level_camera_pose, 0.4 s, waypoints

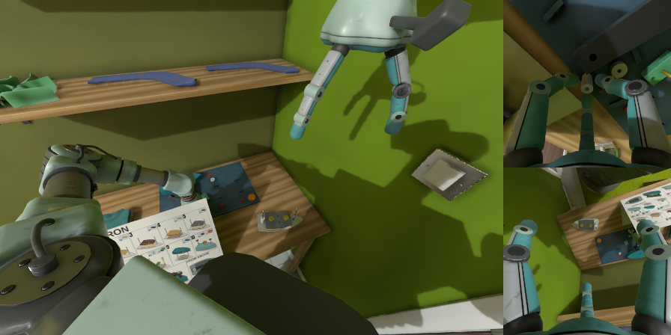R 132 126 252, 0 100 0, -91 0 42, 142, tips 0 -82 147, 71 41 147, -71 41 147. L -251 703 401, 0 100 0, -29 0 96, 28, tips 0 22 147, 19 -11 146, -19 -11 147. Base. Camera 745, 0 70 72, 100 0 0
R533532313500600500409500542142t500500500i500500500m500500500 L437676350500600500471500596028t500500500i500500500m500500500 B500500500

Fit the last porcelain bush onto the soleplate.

L437676350500600500471500596019t500495500i496502500m505503500
